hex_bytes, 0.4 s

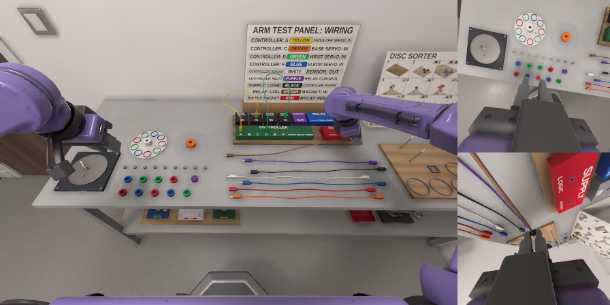R 459 500 453, 63 77 -2, 23 -16 96, 11. L -291 350 296, 0 93 37, 100 0 0, 21. Head 0 52. Camera 595, 0 78 62, 100 0 0

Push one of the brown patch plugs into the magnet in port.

6D68F978F847A24AE3FFF801800800800800800C69800800
